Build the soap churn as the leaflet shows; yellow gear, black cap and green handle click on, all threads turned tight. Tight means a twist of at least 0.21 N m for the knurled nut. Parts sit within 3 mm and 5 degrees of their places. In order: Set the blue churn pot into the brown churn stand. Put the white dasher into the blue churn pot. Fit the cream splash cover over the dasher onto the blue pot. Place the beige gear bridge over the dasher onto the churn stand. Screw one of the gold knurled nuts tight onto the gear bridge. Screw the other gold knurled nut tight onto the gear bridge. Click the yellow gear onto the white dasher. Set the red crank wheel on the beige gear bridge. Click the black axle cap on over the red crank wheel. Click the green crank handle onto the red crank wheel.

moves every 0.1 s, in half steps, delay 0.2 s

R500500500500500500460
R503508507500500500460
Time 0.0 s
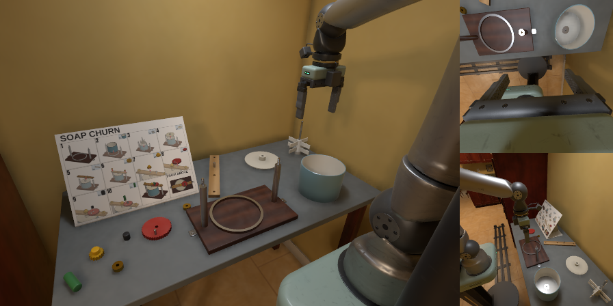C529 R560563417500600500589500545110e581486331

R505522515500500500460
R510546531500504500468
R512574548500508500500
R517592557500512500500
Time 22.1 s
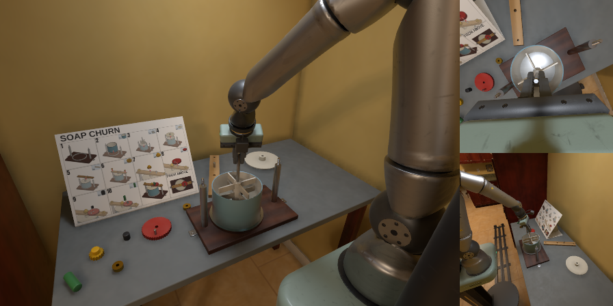C529 R507602413498594534600500505009e562489350

hold
hold
hold
R498502502
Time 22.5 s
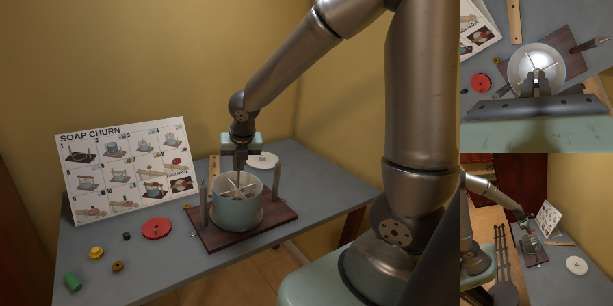C529 R507604413498594534600500505009e561489351

R495508503
R497510504
R500510500
R500510498
R500508500
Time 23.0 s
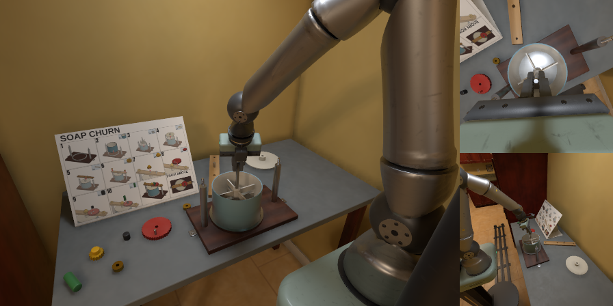C529 R506606413498594534600500506009e560490352

R500508502
R500508500
R500508500
R502508500
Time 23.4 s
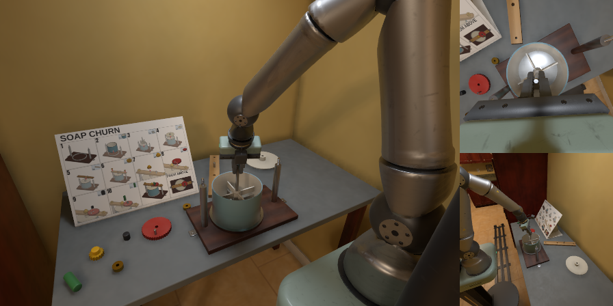C529 R506608413498594534600500506009e559490354

R500510500
R500510500
R500508500
R500508500
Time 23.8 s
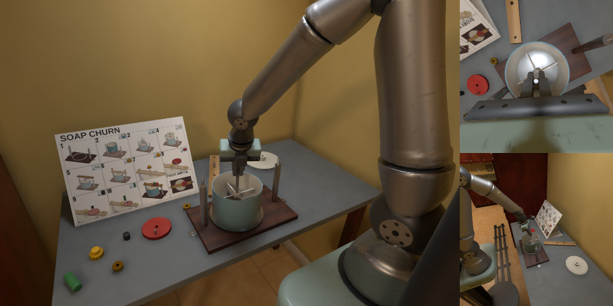C529 R506610413498594534600500505009e558491355

hold
hold
R500502500500500500521
hold
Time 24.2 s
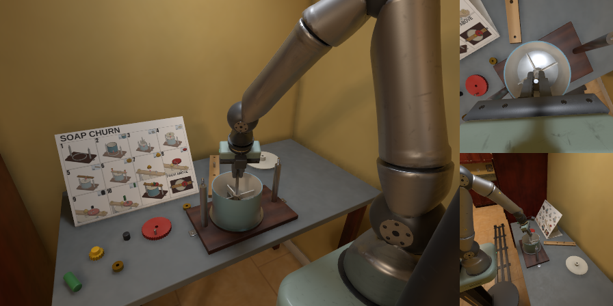C529 R506611413498594534600500505009e557491355

hold
hold
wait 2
R500490498
R500474498
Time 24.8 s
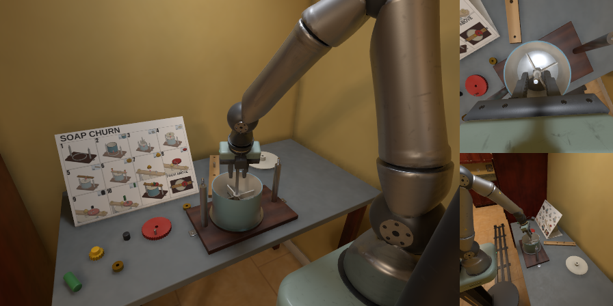C529 R506611413498594534600500505030e557491355

R500454500
R501442506
R511454535500498500500
R523480566498496500532
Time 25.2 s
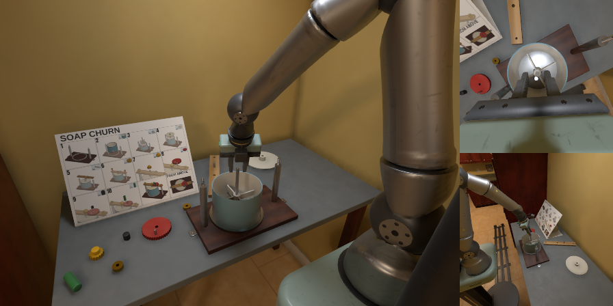C529 R506602414498594534600500505030e562489351

R532510591494490499500
R535528604492484498500
R538536608490480498500e501528592
R537540606488476498500
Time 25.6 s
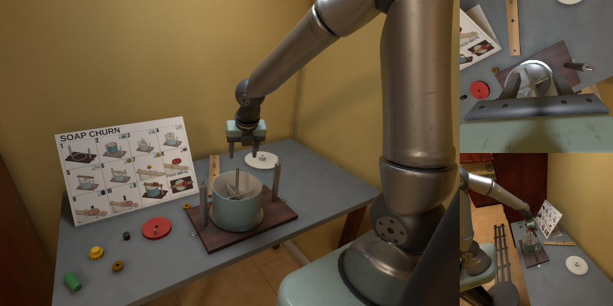C529 R513603432496595530599500513062e561491360

R537542606488474498500
R537544604488474498500
R538546602489474496500
R538546602487472495500
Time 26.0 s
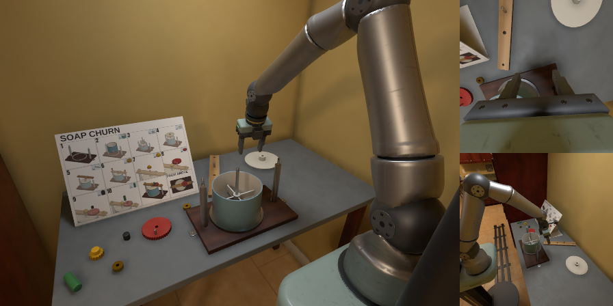C529 R522613459494598518594500534062e565501383

R536548602487472493500
R538550602489474494500
R536550600491474494500
R538552600491476494500
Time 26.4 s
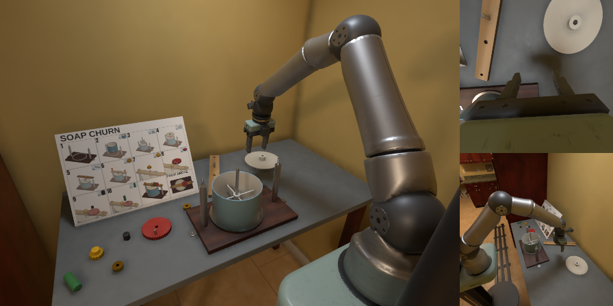C529 R530623479495600508586500551062e569518405

R535552595493480494500
R530550590495484495500
R525546575497488495500
R519542557499492496500
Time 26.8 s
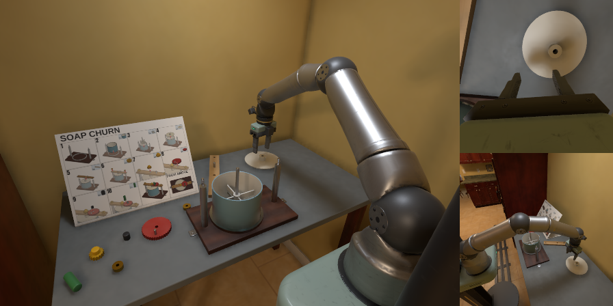C529 R538634500498600501577501564062e569543421

R511530535
R505520517
R503510507
hold
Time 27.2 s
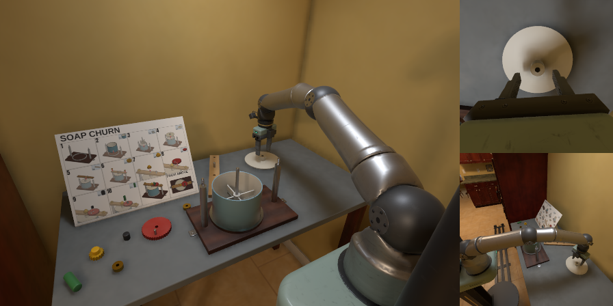C529 R541642508500600500575500567062e567558425

hold
hold
R498512502500498500500
R495526503
R498534502
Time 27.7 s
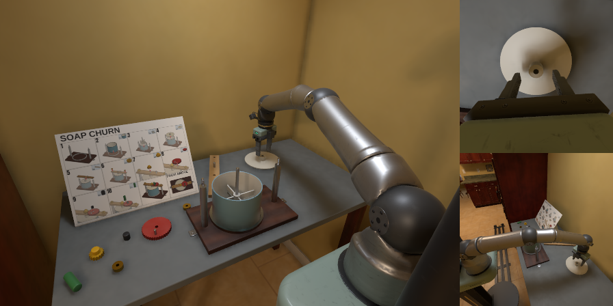C529 R541642509500600500575500567062e566559426

R500530502
R500522500
R498512500
R500502500
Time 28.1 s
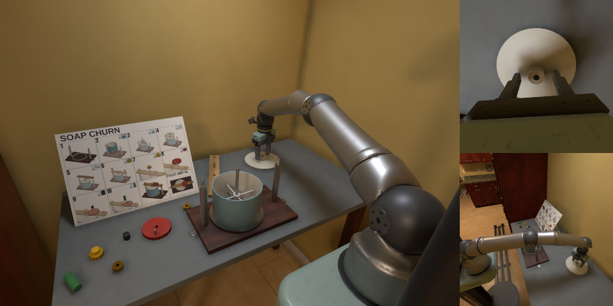C529 R540649509500600500574500567062e566564427

hold
R500500500500500500460
R500500500500500500460
R500500500500500500460
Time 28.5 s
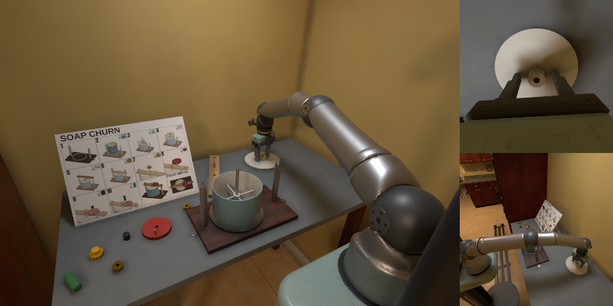C529 R540650509500600500574500567062e566564427

R500500500500500500471
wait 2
R500490500
R500476498
R499452494
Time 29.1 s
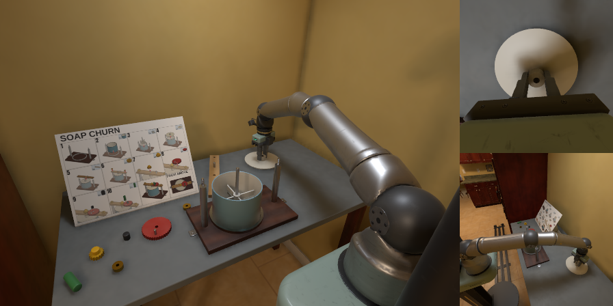C529 R540650509500600500574500567029e566564426

R493432484
R484422458e518408473
R476420430e519384459
R471422414
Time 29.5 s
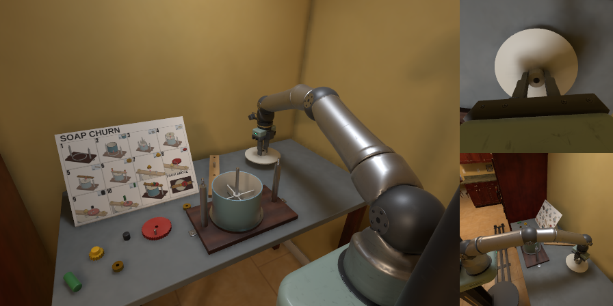C529 R539638506500600500574500567029e568550423

R468430407
R467436405
R465438403
R464442400
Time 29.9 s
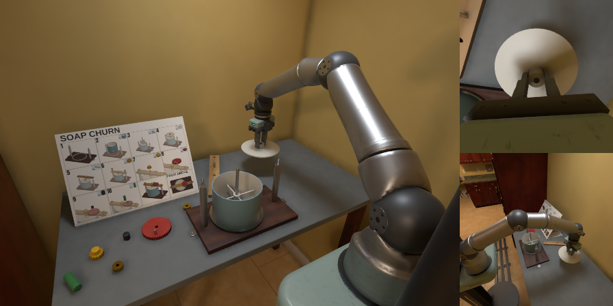C529 R533622487500600501574499567029e569525410

R464444400
R464446400
R462450398498500502500
R463452396
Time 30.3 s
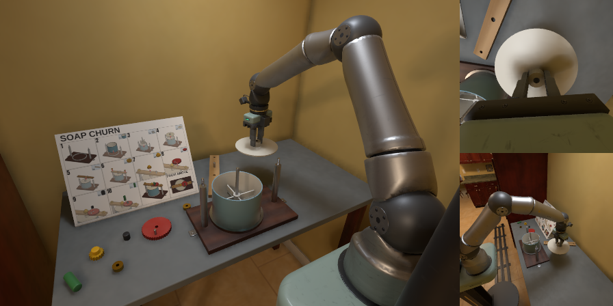C529 R525609465500600501574499567029e568508394

R463454396
R461458394
R461462394
R462470398
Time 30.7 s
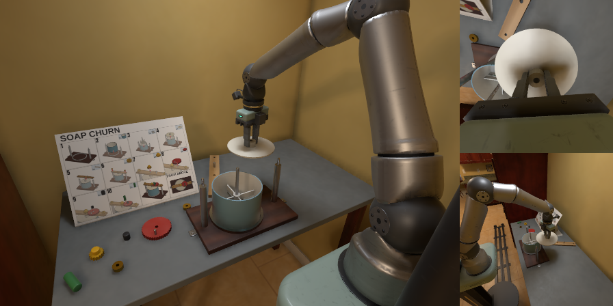C529 R517599442500600500574500567029e567497377

R465480405
R470494418
R479506436
R487514463
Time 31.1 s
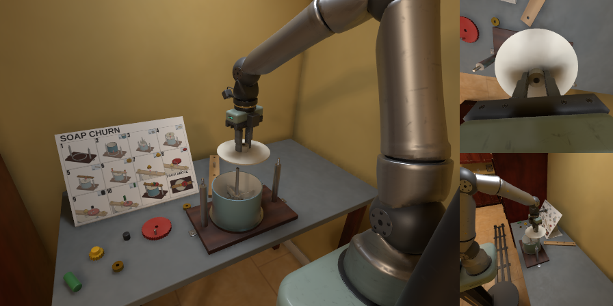C529 R509593419500600500574500567029e566491363

R493516484
R497512495
hold
hold
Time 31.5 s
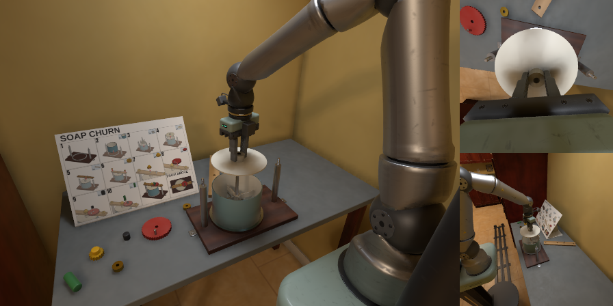C529 R507596412500600500574500567029e566491362

hold
R497504504
R497508505
R497510504
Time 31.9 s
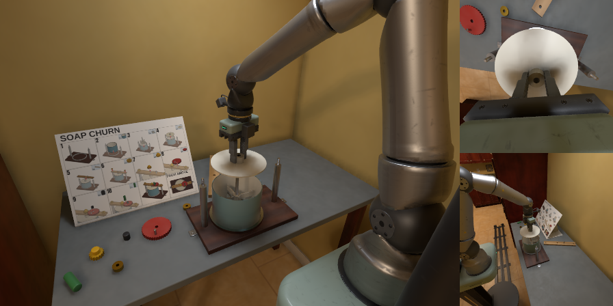C529 R506597413500600500574500567029e565491363

R500510500
R500512500502500498500
R500512500
R500512500500500500500
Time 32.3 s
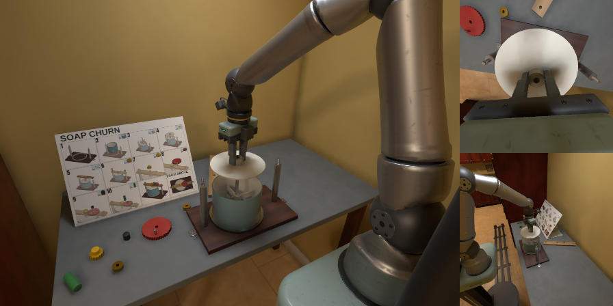C529 R506600413500600500574500567029e565492364

R500512500
R500518500
R500524500
R500530500
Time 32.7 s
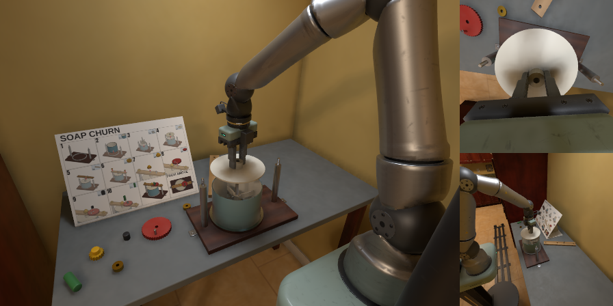C529 R506603413500600500574500567029e564493366

R502536498
R500536500e497512526
R500534500
R502528500
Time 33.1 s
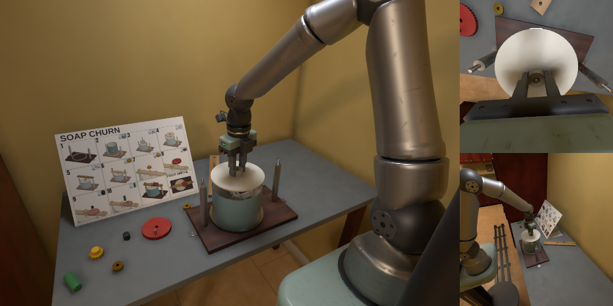C529 R506611413500600500574500567029e562495371

R500520498
R500514500
R500512500
R500510500
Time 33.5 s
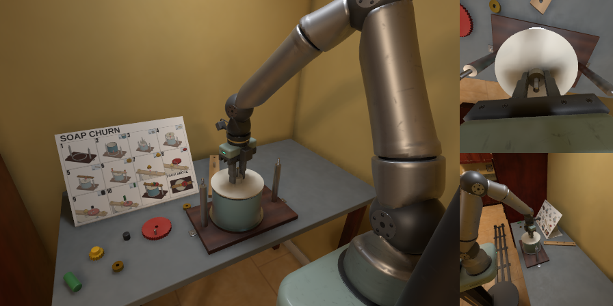C529 R506616413500600500574500567029e561496374

R500508500
hold
hold
R500500500
hold
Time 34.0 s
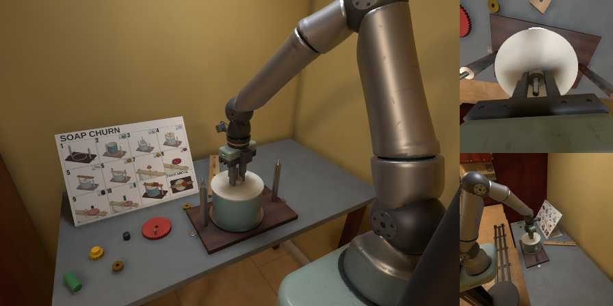C529 R506617413500600500574500567029e561497375

hold
hold
R500500500500500500523
hold
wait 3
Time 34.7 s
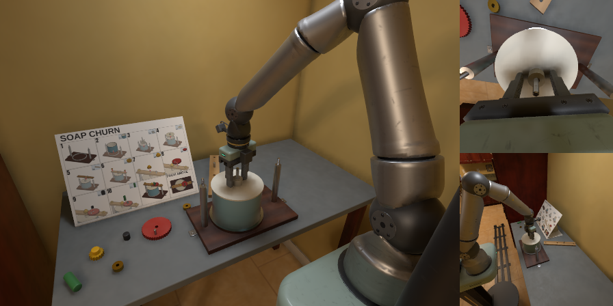C529 R506617413500600500574500567052e561497374

hold
R500490500
R500478500
R500456500
R500436502
R498432512
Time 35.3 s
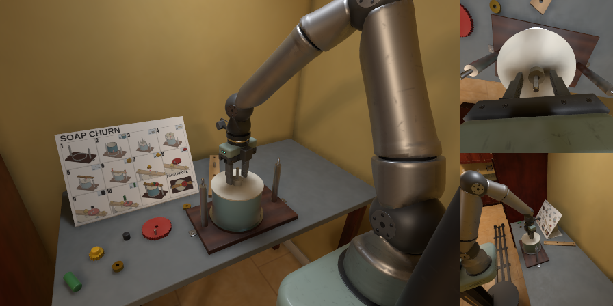C529 R506612413500600500574500567052e562495371

R490446529500502500500
R480486565498512500500
R471526598498520500520
R466550611500528500500
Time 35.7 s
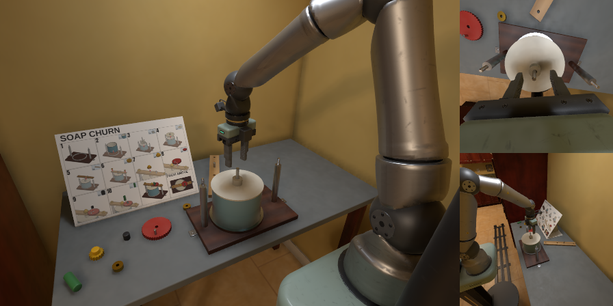C529 R504601420500600500577500564052e563495371

R465554609502534500500
R466558605502538500500
R468564606500540500500
R468566604500538500500
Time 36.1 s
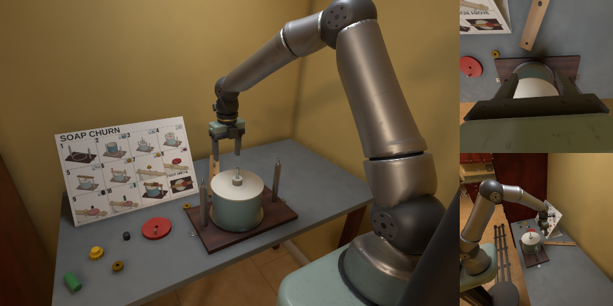C529 R496613445500600500590500543072e553509391

R468566602502536500500e457594569
R469568600502534500500e460600563
R470568592502530500500e460606555
R475562572502522500500
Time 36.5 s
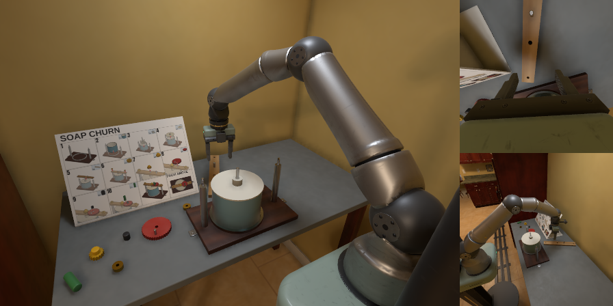C529 R490627467501600499599500516072e543530406

R482554556502516500500
R489538534
R494526517
R499512506
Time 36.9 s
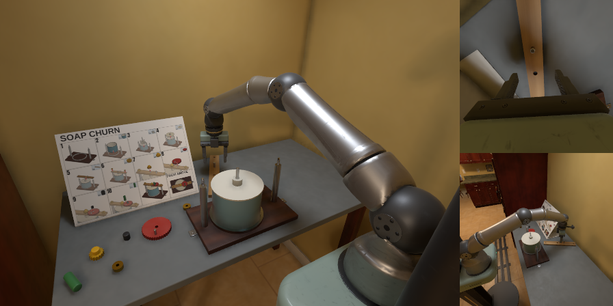C529 R485639480501600499600499504072e537549413

R500504502
hold
hold
R500514500
R498528500502502502500
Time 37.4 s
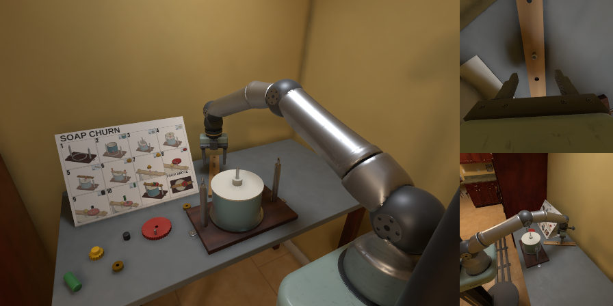C529 R485641481501600500600499504072e537550414

R498540500
R500542500
R500536502
R500526500
